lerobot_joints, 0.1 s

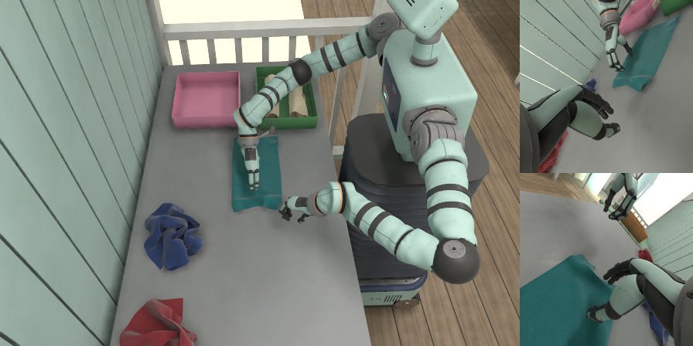R joints 67 18 -53 71 101 -72 -19, 501 88 52, -1 6 -100, -1 100 6, 56, tips 12 5 104, 18 74 105, 3 74 105. L joints 15 90 -26 138 59 -50 58, 389 272 103, 8 -4 -100, -90 42 -9, 18, tips 13 -24 104, 18 -54 105, 4 -55 105. Torso joints 237. Base. Camera 482 920 1067, 0 -65 -76, -100 2 -2
{"right_j1.pos": 66.6, "right_j2.pos": 17.6, "right_j3.pos": -53.2, "right_j4.pos": 70.8, "right_j5.pos": 101.0, "right_j6.pos": -72.0, "right_j7.pos": -19.1, "right_grip.pos": 69, "right_thumb_x.pos": 12.3, "right_thumb_y.pos": 5.3, "right_thumb_z.pos": 104.4, "right_index_x.pos": 17.7, "right_index_y.pos": 73.5, "right_index_z.pos": 104.9, "right_middle_x.pos": 3.5, "right_middle_y.pos": 73.8, "right_middle_z.pos": 105.2, "left_j1.pos": 15.0, "left_j2.pos": 89.8, "left_j3.pos": -26.0, "left_j4.pos": 138.3, "left_j5.pos": 59.4, "left_j6.pos": -50.3, "left_j7.pos": 57.9, "left_grip.pos": 22, "left_thumb_x.pos": 12.8, "left_thumb_y.pos": -24.2, "left_thumb_z.pos": 104.4, "left_index_x.pos": 18.0, "left_index_y.pos": -54.4, "left_index_z.pos": 105.5, "left_middle_x.pos": 3.5, "left_middle_y.pos": -54.9, "left_middle_z.pos": 105.1, "t1.pos": 237.1, "forward.pos": 0.0, "left.pos": 0.0, "turn_left.pos": 0.0}

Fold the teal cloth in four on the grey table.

{"right_j1.pos": 67.6, "right_j2.pos": 13.3, "right_j3.pos": -54.5, "right_j4.pos": 65.3, "right_j5.pos": 98.6, "right_j6.pos": -70.7, "right_j7.pos": -20.2, "right_grip.pos": 69, "right_thumb_x.pos": 12.4, "right_thumb_y.pos": 5.3, "right_thumb_z.pos": 104.4, "right_index_x.pos": 17.7, "right_index_y.pos": 73.7, "right_index_z.pos": 104.9, "right_middle_x.pos": 3.5, "right_middle_y.pos": 74.0, "right_middle_z.pos": 105.2, "left_j1.pos": 15.0, "left_j2.pos": 89.8, "left_j3.pos": -26.0, "left_j4.pos": 138.2, "left_j5.pos": 59.4, "left_j6.pos": -50.2, "left_j7.pos": 57.8, "left_grip.pos": 22, "left_thumb_x.pos": 12.8, "left_thumb_y.pos": -24.3, "left_thumb_z.pos": 104.4, "left_index_x.pos": 18.0, "left_index_y.pos": -54.3, "left_index_z.pos": 105.4, "left_middle_x.pos": 3.5, "left_middle_y.pos": -55.2, "left_middle_z.pos": 105.1, "t1.pos": 237.0, "forward.pos": 0.1, "left.pos": -0.1, "turn_left.pos": 0.0}
